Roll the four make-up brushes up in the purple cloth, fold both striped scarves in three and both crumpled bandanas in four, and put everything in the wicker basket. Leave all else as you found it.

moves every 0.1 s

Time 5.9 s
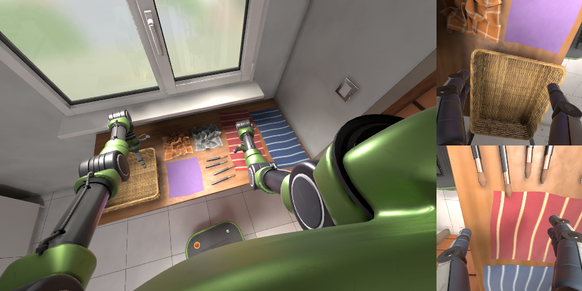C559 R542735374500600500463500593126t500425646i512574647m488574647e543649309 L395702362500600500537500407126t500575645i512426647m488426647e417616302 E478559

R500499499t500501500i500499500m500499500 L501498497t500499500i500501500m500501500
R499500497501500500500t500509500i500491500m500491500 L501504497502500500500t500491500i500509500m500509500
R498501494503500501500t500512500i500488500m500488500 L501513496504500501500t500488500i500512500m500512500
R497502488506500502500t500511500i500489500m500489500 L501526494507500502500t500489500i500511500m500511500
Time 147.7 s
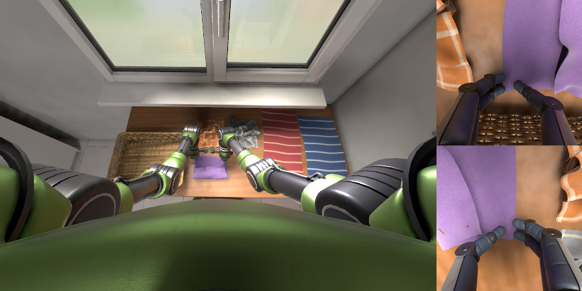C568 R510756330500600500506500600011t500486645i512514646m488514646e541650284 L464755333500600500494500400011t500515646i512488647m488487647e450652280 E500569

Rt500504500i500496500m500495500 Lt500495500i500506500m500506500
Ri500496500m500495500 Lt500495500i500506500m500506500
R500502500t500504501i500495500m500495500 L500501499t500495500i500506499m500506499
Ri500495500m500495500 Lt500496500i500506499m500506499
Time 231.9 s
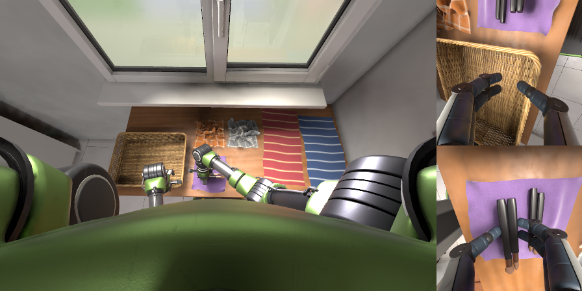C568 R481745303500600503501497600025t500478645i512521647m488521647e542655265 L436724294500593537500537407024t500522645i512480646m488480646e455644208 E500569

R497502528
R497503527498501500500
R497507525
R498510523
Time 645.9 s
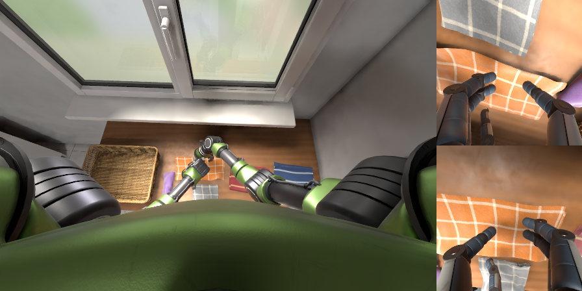C569 R478752327502600497598499520044t500469645i512530646m488530646e540653273 L464752302504599510402506480044t500531645i512470646m488470646e434655238 E500569

R486506504499508500500 L513506505499508502500
R485507503499509500500 L514507506499509502500
R486507503500509500500 L513507505499509502500
R487506503500509500500 L513507505499509502500
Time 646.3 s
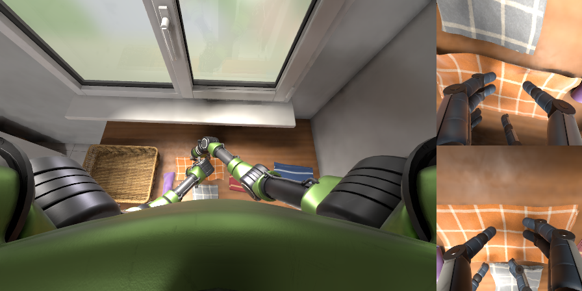C569 R473754328502600495599498510044t500469645i512530646m488530646e536651277 L468754304503600508401504490044t500531645i512470646m488470646e437655243 E500569

R489505502500507500500 L510506504499507502500
R492503501500506500500 L508504503499505501500
R495502501
L503500500500502500500
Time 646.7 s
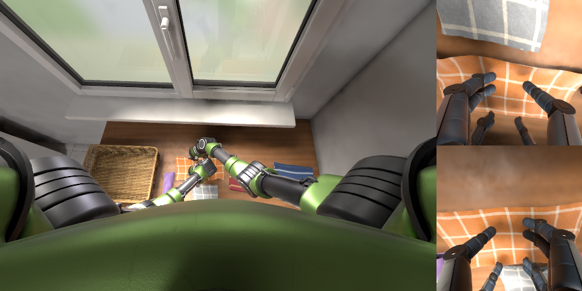C569 R470756329502600495600498503044t500469645i512530646m488530646e532650279 L471756305502600507400502496044t500531645i512470646m488470646e439656246 E500569

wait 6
L501500500
hold
hold
hold
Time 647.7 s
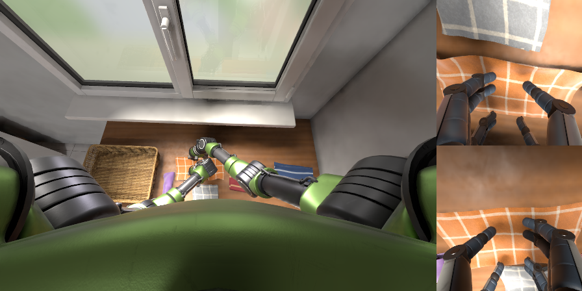C569 R470756329502600495600498503044t500469645i512530646m488530646e532649280 L471756305502600507400502497044t500531645i512470646m488470646e439656246 E500569

R501502499 L500502499
R501505498 L500505499
R501509499 L500509499
R500511499 L501511499
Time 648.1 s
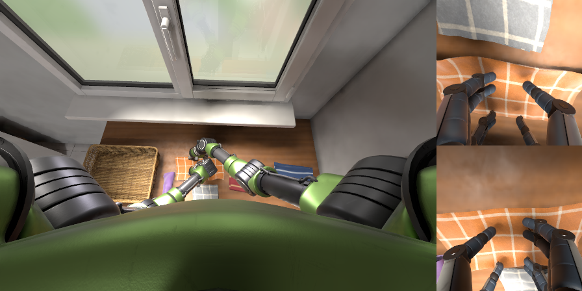C569 R470758329502600495600498503044t500469645i512530646m488530646e531649281 L471758306502600507400502497044t500531645i512470646m488470646e439656247 E500569

R500510499 L500511499
R501508499 L500509499
R501505499
hold
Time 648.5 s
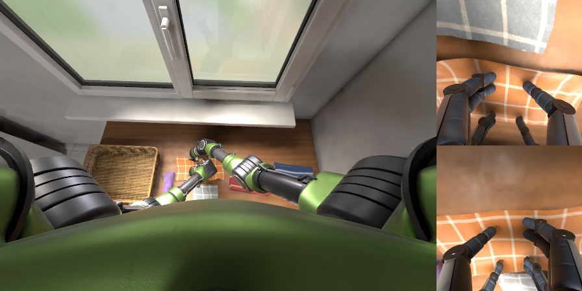C569 R470761329502600495600498503044t500469645i512530646m488530646e528647284 L471761305502600507400502497044t500531645i512470646m488470646e441656248 E500569

L501500499
hold
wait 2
R501501499 L500501500
R501503499 L500502500
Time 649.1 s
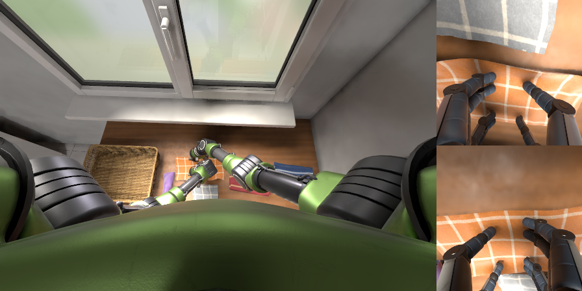C569 R470761329502600495600498504044t500469645i512530646m488530646e528647284 L471761305502600507400502497044t500531645i512470646m488470646e441656248 E500569

R500504499 L500503500
R500503499 L501503499
R500503499 L501503499
R501504498
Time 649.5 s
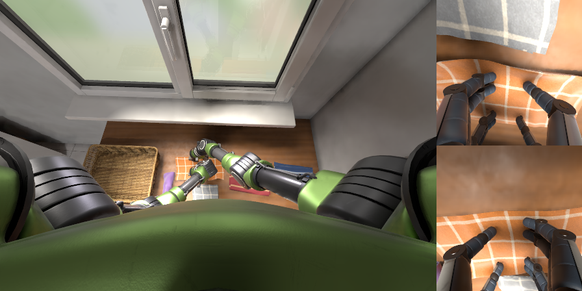C569 R470762329502600495600499503044t500470645i512531646m488530646e526645286 L471762306502600507400502497045t500532645i512470646m488470646e441656249 E500569

Rt500499501 Lt500499500
Rt500498501i500498501
hold
Li500499501
Rt500497501i500497501
Lt500498501
R502503498t500503501i500495501m500496501 Lt500495500i500504500m500505500
R502502498t500504500i500495500m500496500 Li500505500
